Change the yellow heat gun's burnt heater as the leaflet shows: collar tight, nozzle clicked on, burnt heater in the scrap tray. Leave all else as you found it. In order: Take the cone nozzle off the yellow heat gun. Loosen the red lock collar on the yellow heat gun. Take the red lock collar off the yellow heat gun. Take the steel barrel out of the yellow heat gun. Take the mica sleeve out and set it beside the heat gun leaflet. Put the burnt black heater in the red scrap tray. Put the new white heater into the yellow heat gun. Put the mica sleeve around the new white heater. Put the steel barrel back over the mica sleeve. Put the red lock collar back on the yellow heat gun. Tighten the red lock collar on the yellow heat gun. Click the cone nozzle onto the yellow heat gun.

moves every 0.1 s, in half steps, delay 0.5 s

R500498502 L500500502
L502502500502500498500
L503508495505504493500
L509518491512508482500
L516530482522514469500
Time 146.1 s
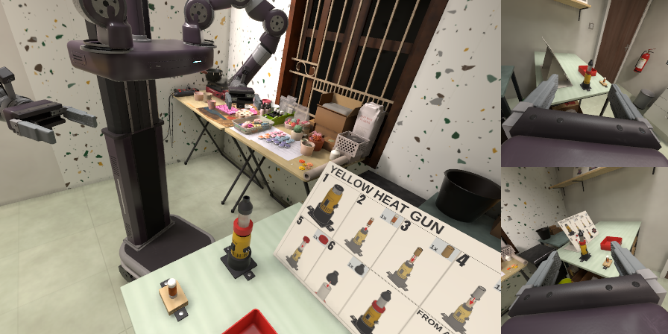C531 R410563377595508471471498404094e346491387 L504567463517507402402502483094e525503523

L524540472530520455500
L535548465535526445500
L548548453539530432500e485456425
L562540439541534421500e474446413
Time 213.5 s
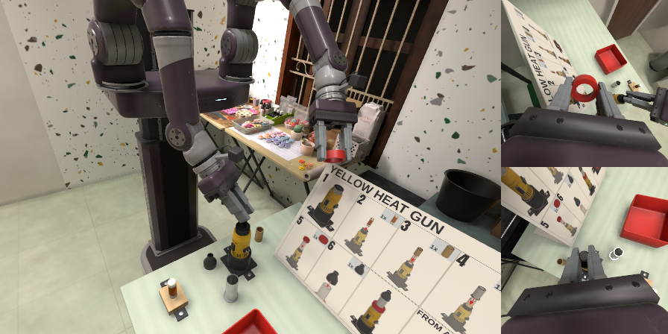C531 R509598356564573475464500407016e457490385 L553560364504569428400500494045e517478449

R506504398498508500500
R505512394498508498500
R504518396498510498500
R504522398498510498500
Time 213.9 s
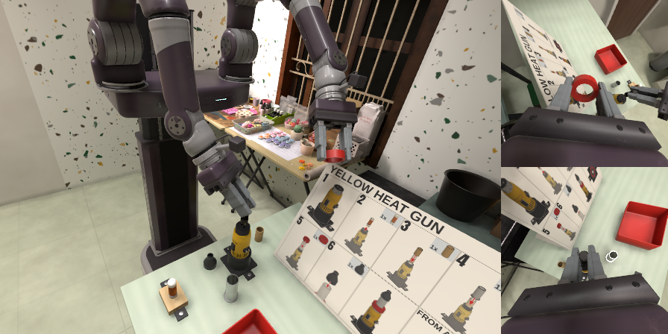C531 R509591352563573474462500408016e454484386 L553560365504569428400500494045e517478449

R504528400498508498500
R505536404498508498500
R504544413498510498500
R504546427496510499500
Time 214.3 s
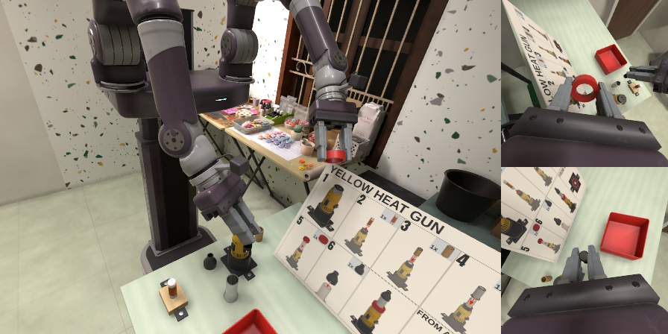C531 R512593329563572471457501410016e455492372 L553560364504569428400500494045e517478449

R501546451496508499500
R500540474498508498500
R501524490
R500506498
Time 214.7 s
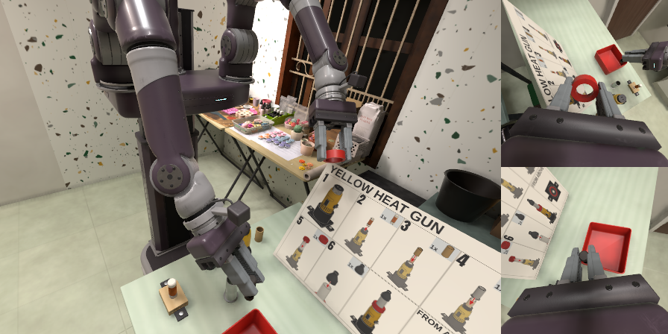C531 R513599310562572468453501412016e455501364 L553560364504569428400500494045e517477449

hold
hold
R500524502
R500552502
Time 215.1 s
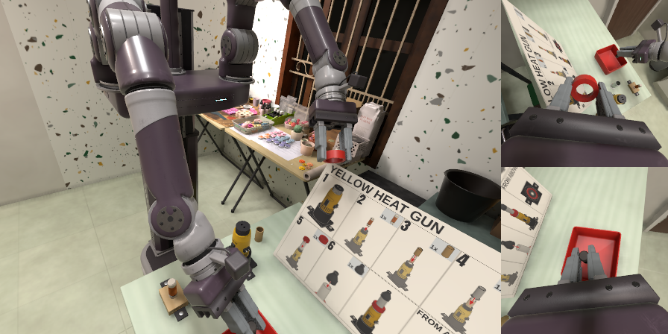C531 R514609299560571464448501415016e456514358 L553560364504569428400500494045e517477449

R498566502
R498564502
R498554502
R499540504
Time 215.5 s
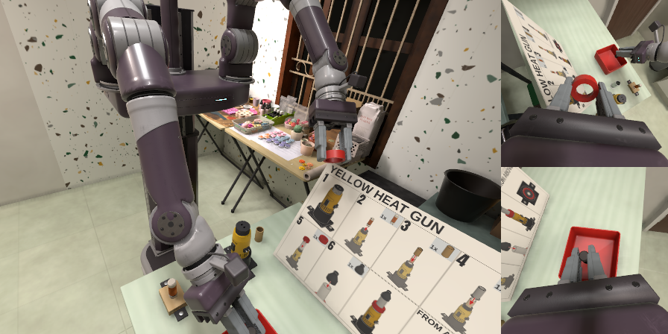C531 R514610298560571463447500415016e456516358 L553560364504569428400500494045e517477449

R498524502
R498510502498500500524
hold
hold
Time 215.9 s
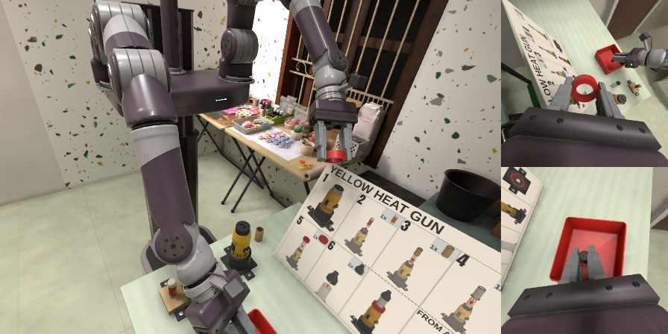C531 R514623298560571463447501415016e456528358 L553560364504569428400500494045e517477449

hold
hold
hold
hold
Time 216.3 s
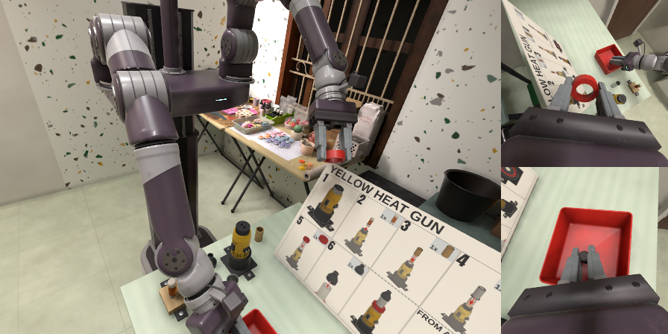C531 R514629298560571463447500415021e456535358 L553560364504569428400500494045e517477449

hold
R498464502
R497430505
R488422512500498500500
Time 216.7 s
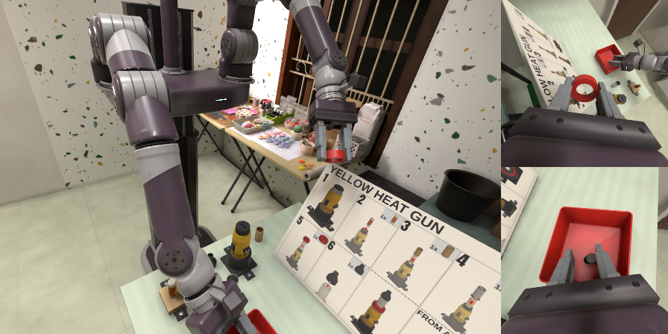C531 R514629298560571462447500415040e456535358 L553560364504569428400500494045e517477449

R475434524502494502500
R453446539502492502500
R431454554502490502500e466422503 Le502504498
R418464566502490502500e456428504 Le500504500
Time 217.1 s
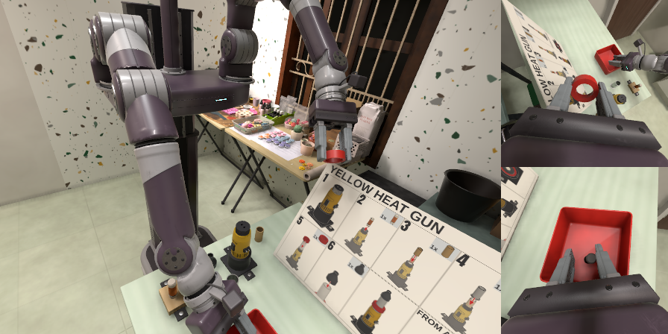C531 R514627298560571462447500415040e456532358 L553560364504569428400500494045e517477449

R413472569502490502500
R409482571502490502500
R409488571502490502500
R409496571502490502500
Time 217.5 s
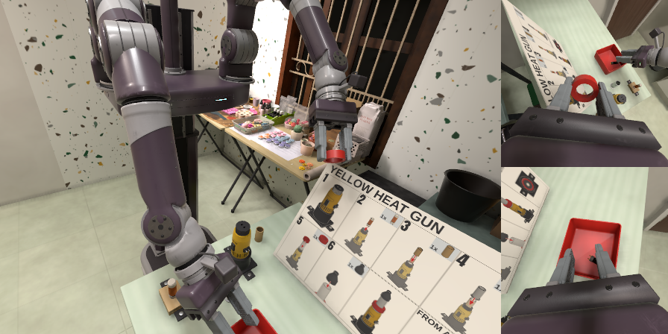C531 R508612302561571464449500414040e453515359 L553560364504569428400500494045e517477449

R413504571502490500500
R426514561502490500500
R444526546502490502500
R467536527502492502500
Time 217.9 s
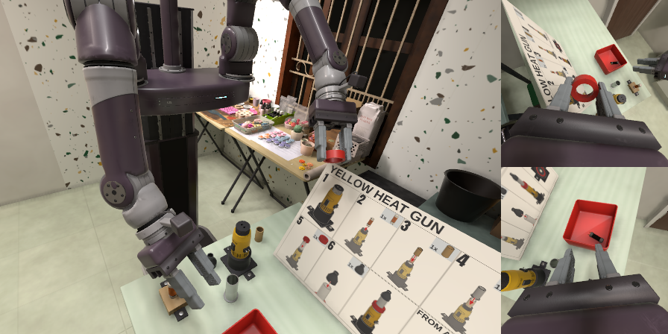C531 R490606315562572468455499411040e443502361 L553560364504569428400500494045e517478449

R488540514
R497526506
hold
hold
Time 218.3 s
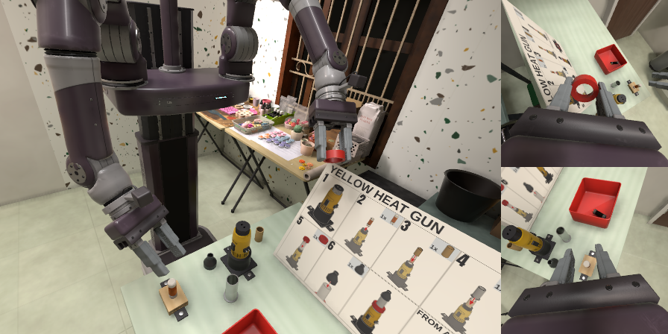C531 R472607329564572472461500408040e431498362 L553560364504569428400500494045e517478449

hold
hold
hold
R513516494e500500502 Le503494494
